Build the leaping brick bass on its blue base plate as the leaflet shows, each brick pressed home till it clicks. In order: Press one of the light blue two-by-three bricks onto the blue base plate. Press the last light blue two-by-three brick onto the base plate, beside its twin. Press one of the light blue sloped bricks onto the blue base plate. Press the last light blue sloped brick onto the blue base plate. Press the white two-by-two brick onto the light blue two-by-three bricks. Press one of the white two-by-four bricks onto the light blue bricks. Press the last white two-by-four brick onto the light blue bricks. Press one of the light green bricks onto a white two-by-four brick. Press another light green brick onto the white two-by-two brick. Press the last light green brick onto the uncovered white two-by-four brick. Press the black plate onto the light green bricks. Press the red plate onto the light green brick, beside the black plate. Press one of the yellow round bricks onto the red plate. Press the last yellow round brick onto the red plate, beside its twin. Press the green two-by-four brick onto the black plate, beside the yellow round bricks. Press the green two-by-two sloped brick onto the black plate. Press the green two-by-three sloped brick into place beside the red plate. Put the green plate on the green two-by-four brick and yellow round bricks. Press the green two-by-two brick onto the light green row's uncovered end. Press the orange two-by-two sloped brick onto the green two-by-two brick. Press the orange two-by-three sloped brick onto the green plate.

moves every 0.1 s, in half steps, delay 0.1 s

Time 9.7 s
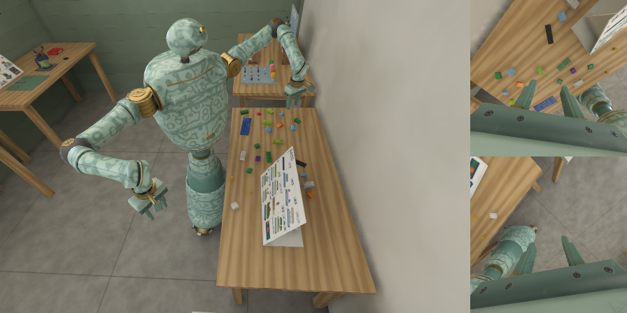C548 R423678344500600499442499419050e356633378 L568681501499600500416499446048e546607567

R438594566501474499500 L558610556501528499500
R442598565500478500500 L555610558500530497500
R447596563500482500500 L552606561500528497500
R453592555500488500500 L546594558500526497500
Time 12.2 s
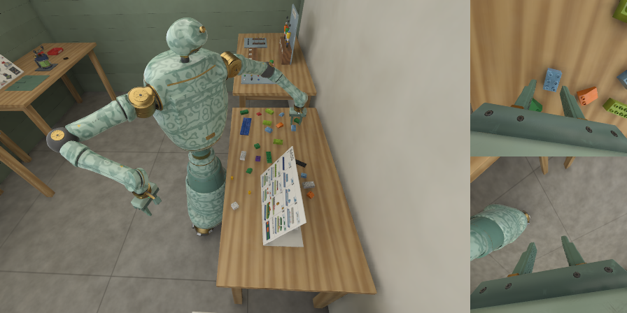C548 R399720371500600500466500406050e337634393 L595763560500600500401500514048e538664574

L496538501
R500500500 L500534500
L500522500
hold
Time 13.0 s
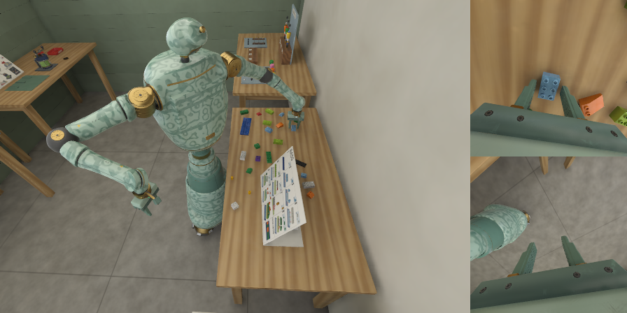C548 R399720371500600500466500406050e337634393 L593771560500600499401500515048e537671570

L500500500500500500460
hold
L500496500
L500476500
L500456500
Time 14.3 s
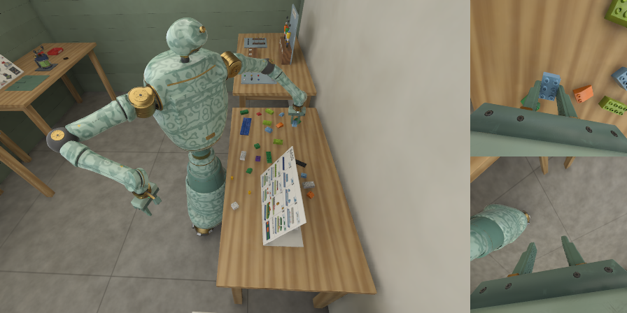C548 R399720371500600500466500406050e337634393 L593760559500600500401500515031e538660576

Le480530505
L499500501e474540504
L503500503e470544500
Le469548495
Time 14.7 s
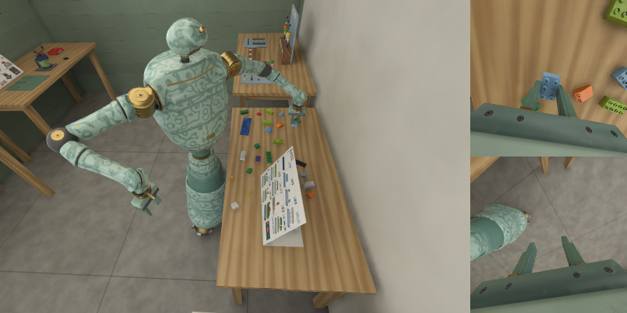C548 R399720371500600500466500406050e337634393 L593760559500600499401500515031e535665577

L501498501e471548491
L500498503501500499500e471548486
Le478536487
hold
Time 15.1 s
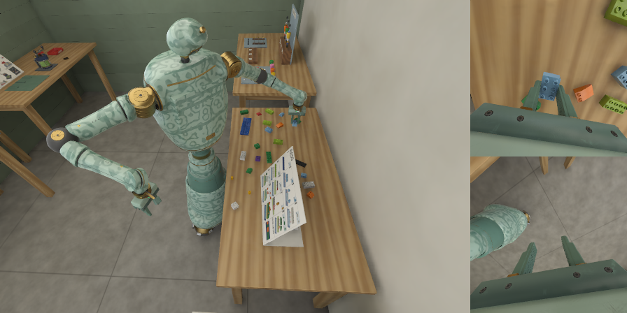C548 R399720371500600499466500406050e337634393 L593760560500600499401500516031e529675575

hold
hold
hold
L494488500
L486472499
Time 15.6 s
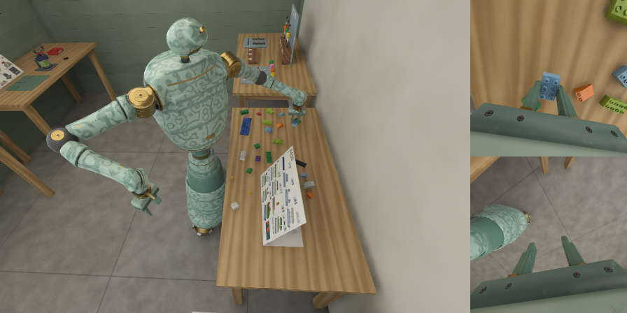C548 R399720371500600500466500406050e337634393 L593760560500600500401500516031e528677575

L473442500
L460418501
L452400497499500501500
L448400498496500504500
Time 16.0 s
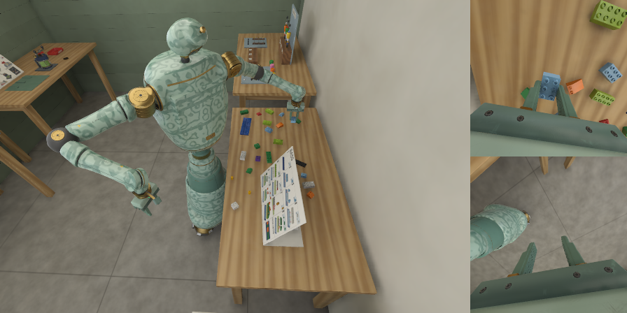C548 R399720371500600499466500406050e337634393 L589749560501600500401501515031e523670583

L437420508490502506500
L424450520487502509500e424500535
L403482533485500508500e395532524
L387506539488500505500e375550510
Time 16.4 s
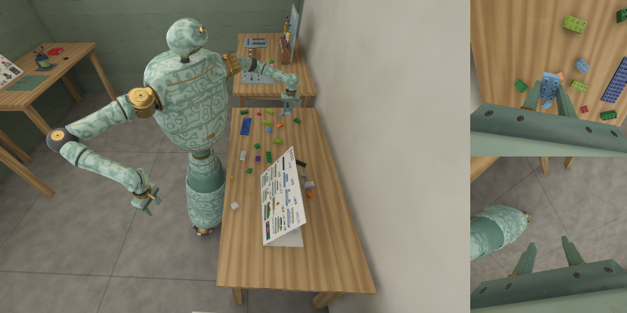C548 R399720370500600500466500406050e337634393 L576733561499600494401499516031e512664593

L380524537e366552496
L379534530501502501500e368542487
L380542521507500499500e366548467
L382548512511500498500e369542456
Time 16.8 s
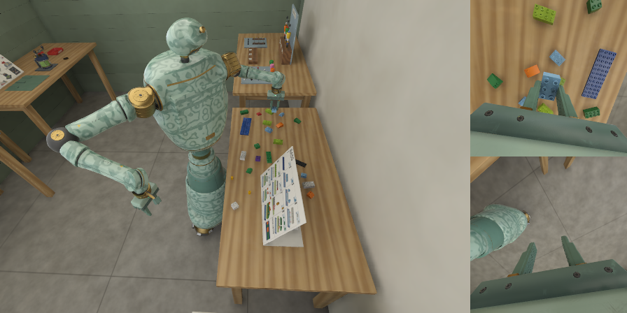C548 R399720371500600499466500406050e337634393 L552736569497599489401499516031e485674594

L385552500511500498500e376532447
L387556491510500496500
L391560482509500498500
L395560478507500499500
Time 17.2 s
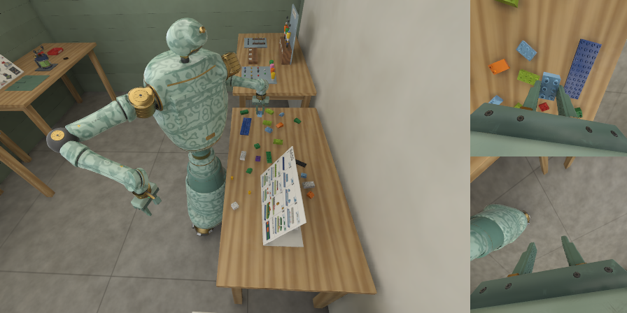C548 R399720371500600499466500406050e337634393 L528747569499600497401500516031e458681583

L411556478504500499500
L430552482
L460544488e468506461
L483534496
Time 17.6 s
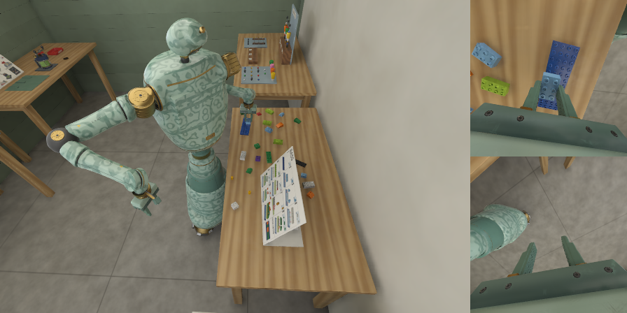C548 R399720370500600499466500406050e337634393 L511757565500600500401500516031e441681571

L499520499
hold
L501500501
hold
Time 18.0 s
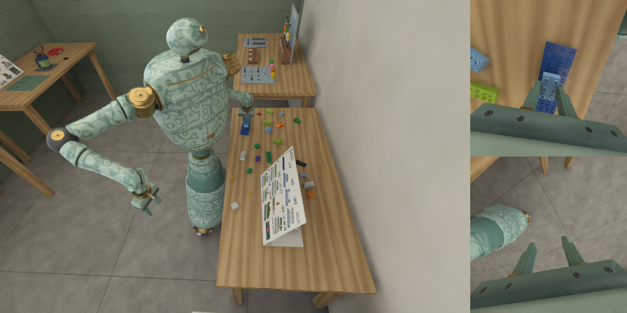C548 R399720371500600499466500406050e337634393 L507764564500600500401500517031e440682568

L499500501
L492506500
L485514498500502500500
L489518499
L494516500
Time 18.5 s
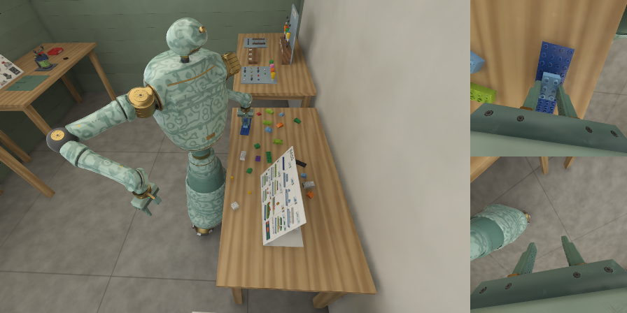C548 R399720371500600500466500406050e337634393 L506765563500600500401500517031e439682568

L500512497
L500510497
L500508497
L502508496
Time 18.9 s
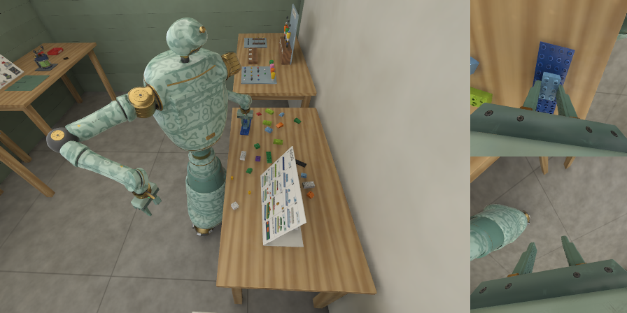C548 R399720371500600500466500406050e337634393 L505768563500600500402500517031e439683567

L501510499
L501516499
L500520500
L500522500
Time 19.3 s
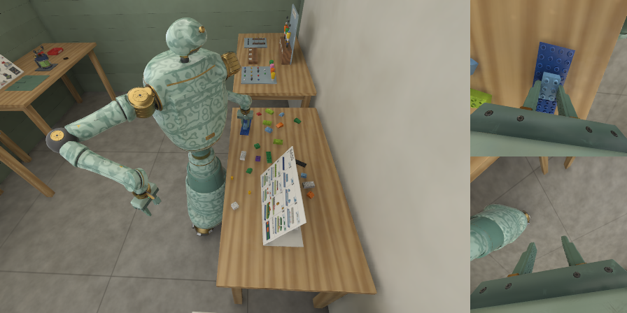C548 R399720370500600500466500406050e337634393 L505769563500600500402500518031e440683567

hold
hold
L500514500
L500508500
hold
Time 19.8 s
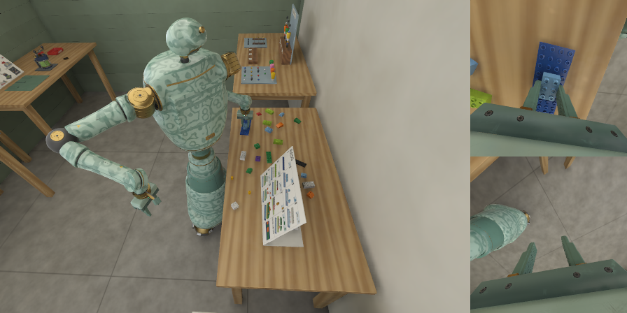C548 R399720370500600500466500406050e337634393 L505769563500600500402500518031e440683567

hold
hold
L501500499
L501494499e496502496
L501492499
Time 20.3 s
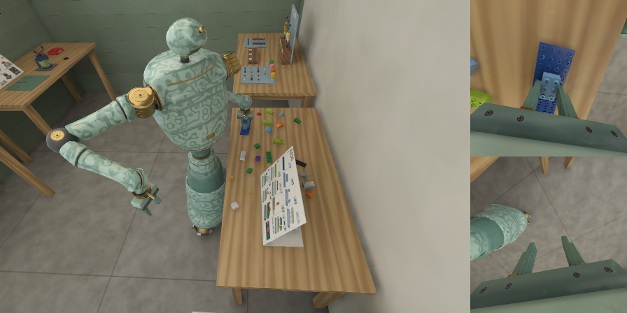C548 R399720370500600500466500406050e337634393 L505769563500600500402500518031e439683567

L500496500500498500500
hold
L500504500
L500506500
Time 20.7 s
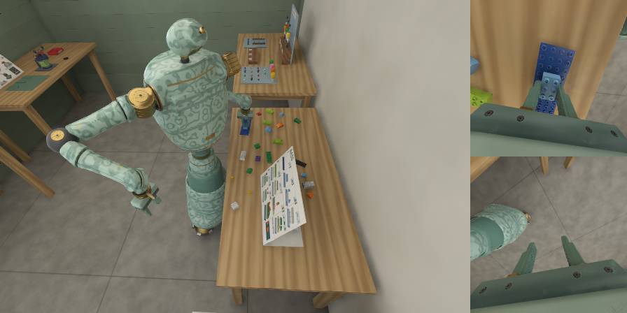C548 R399720370500600499466500406050e337634393 L505768563500600500401500517031e439684566

L500508500
L500510500
L500514500
L500520500
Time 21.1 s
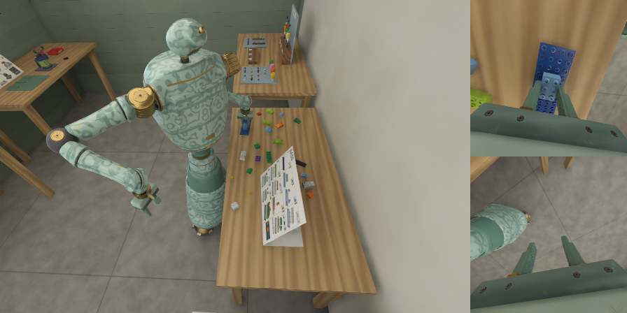C548 R399720370500600500466500406050e337634393 L505769563500600500401500517031e439684566

L500522500
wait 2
L500516500
L500508500
hold
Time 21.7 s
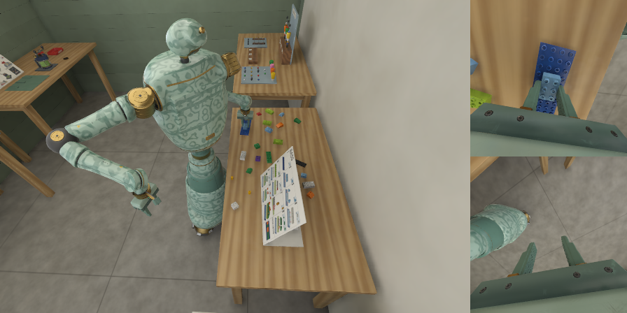C548 R399720370500600500466500406050e337634393 L505769563500600500401500517031e440684566

hold
hold
L500500500
L500494500
L500492500500502500500
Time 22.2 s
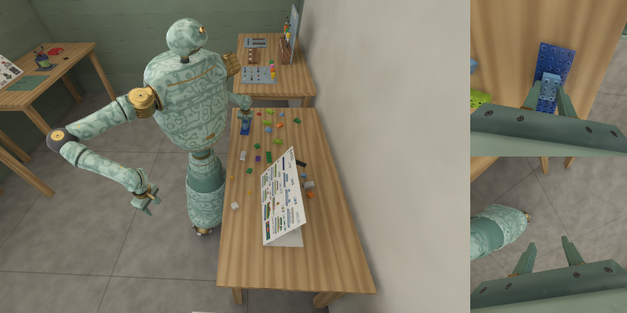C548 R399720371500600500466500406050e337634393 L505769563500600500401500517031e439684566

hold
L500500500
L500504500
L500506500
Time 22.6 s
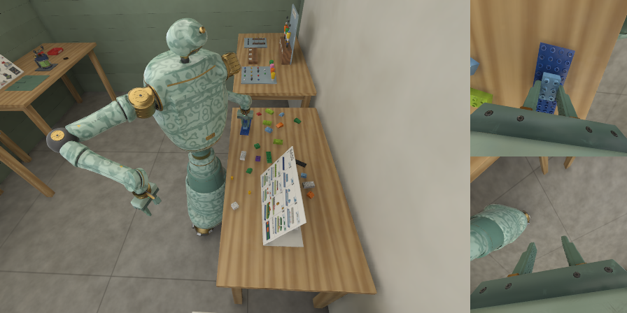C548 R399720370500600500466500406050e337634393 L505768563500600500402500518031e439683567

L500506500
hold
L500502500
hold
L501502499
hold
L503502500
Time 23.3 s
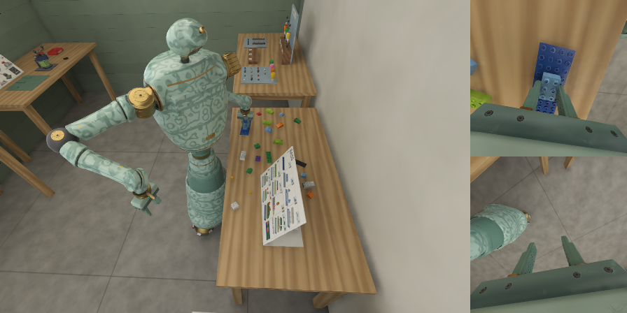C548 R399720371500600500466500406050e337634393 L505769563500600500402500518031e439684567

L501502501
L500502503
L499508501
L500514500
L500518500
L500522500
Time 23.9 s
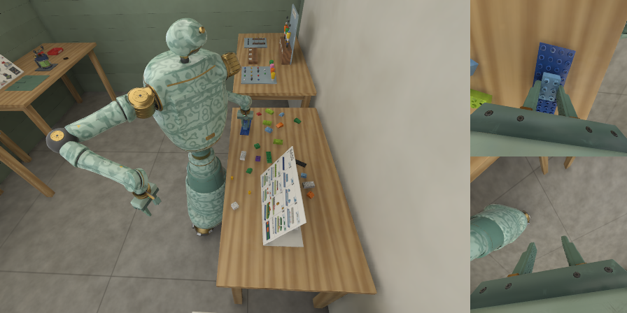C548 R399720370500600500466500406050e337634393 L505769563500600500402500518031e440684567

hold
hold
L500514500
L500508500e498504491
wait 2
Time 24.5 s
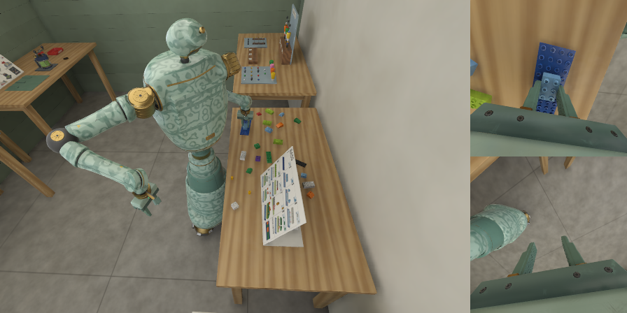C548 R399720370500600500466500406050e337634393 L505769563500600501402500518031e440684566

hold
L500500500
L500494500
L500492500
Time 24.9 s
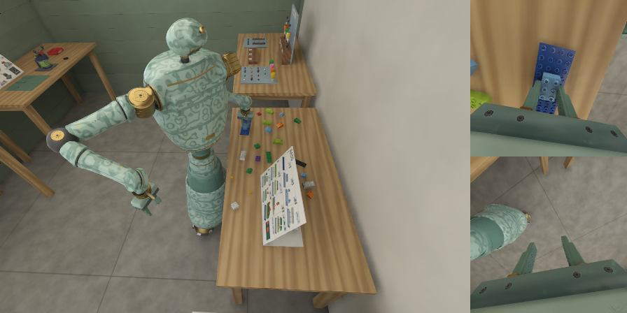C548 R399720370500600500466500406050e337634393 L505769563500600500402500518031e439684566

hold
L500500500
L501504501
L501506501
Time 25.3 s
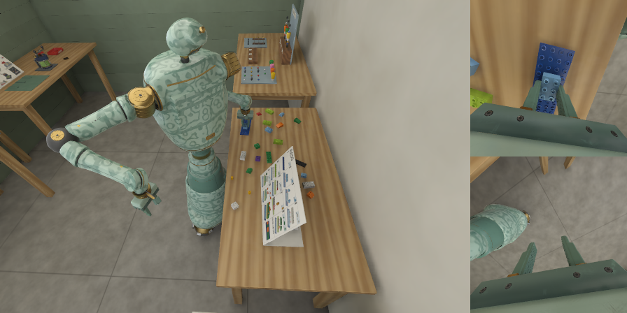C548 R399720370500600500466500406050e337634393 L505768563500600500402500517031e439684566

L500506500
hold
L500502497
hold
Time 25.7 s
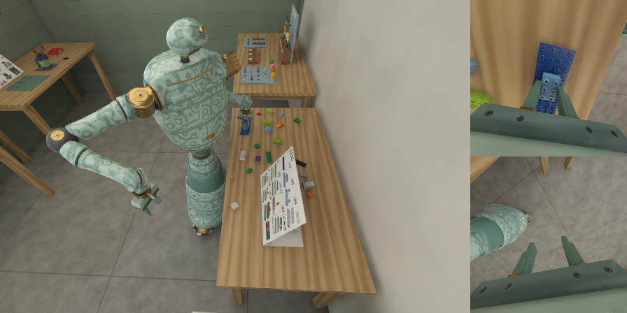C548 R399720370500600500466500406050e337634393 L505769563500600500402500518031e440684566

L501502499
L501502501
L500502503
hold
L499502501
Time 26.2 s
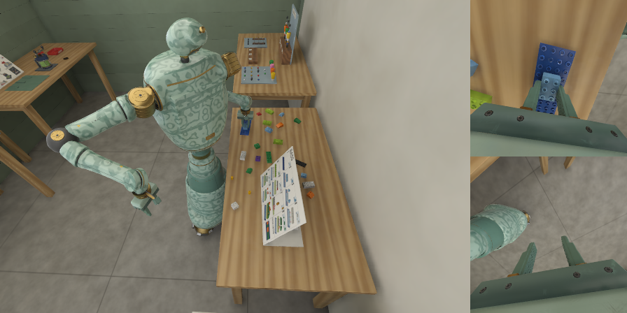C548 R399720370500600500466500406050e337634393 L505769563500600500402500518031e440684566

L499506501
L500512500
L500516500
L500518500
hold
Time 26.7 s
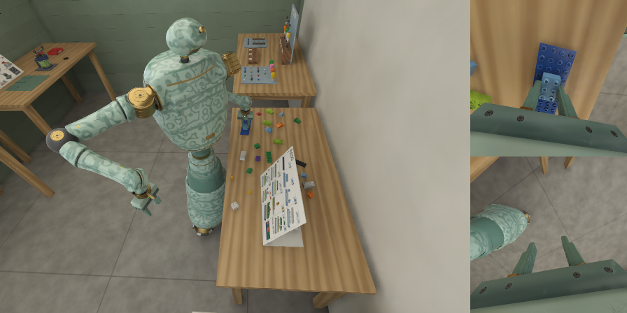C548 R399720370500600500466500406050e337634393 L505770563500600500402500518031e440684566

hold
L500508500
L500502500
L500500500
hold
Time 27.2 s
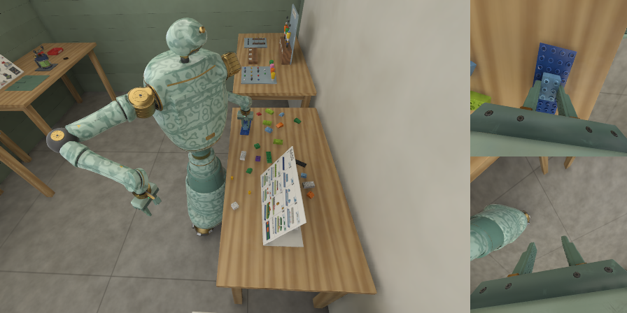C548 R399720371500600500466500406050e337634393 L505770563500600500402500518031e440684566

hold
L500500500500500500514
hold
hold
hold
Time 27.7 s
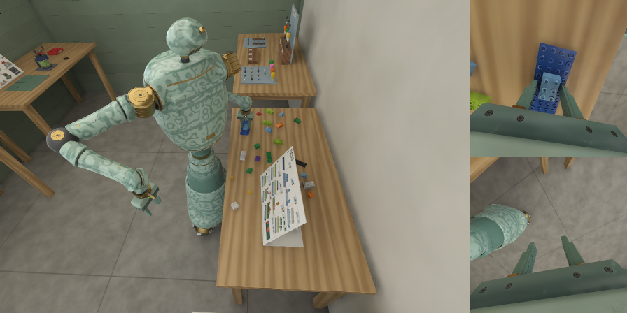C548 R399720371500600499466500406050e337634393 L505770563500600500402500518045e440684566

L500490500500500500504
L500474500
L509460495500508500500e497490511
L526454487499526501500e514494525
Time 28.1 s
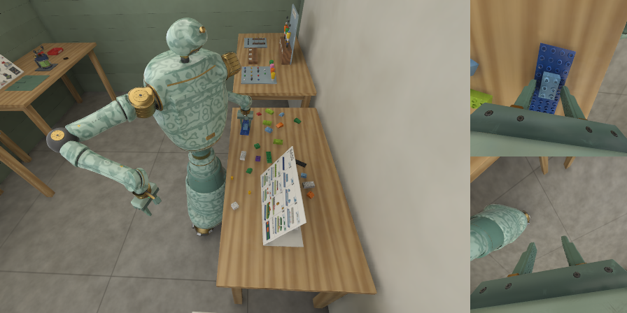C548 R399720371500600499466500406050e337634393 L505768563500600500402500518049e439683567

L546462480499546501500e540500539
L561478475500564500500e562506549
L567492476500574500500e578508551
L565496477501576501500e584508549
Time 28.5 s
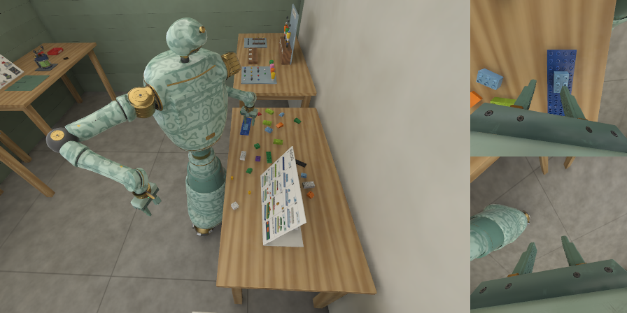C548 R399720370500600500466500406050e337634393 L512761560500600500408500540049e446683574

L563494481500576500500e582500544
L560494486500576500500e580496541
L557492489500576500500e577492536
L554494492500576500500e575488533
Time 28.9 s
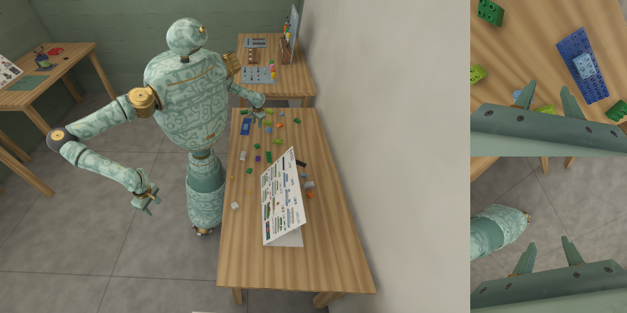C548 R399720370500600500466500406050e337634393 L527759555500600500448500586049e464683583

L553494496500578500500e571484528
L550496499500578500500e567482524
L548498500499576499500e563482519
L547504504499576499500e559482515
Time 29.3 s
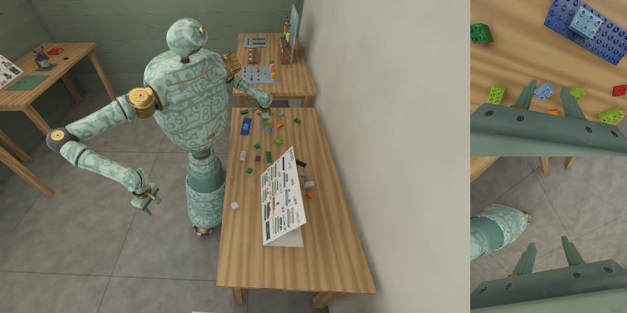C548 R399720371500600500466500406050e337634393 L537758554499600500495500600049e479681589

L542508508500572500500e550486509
L536514511501566499500
L526520509500550497500
L515526505499528499500
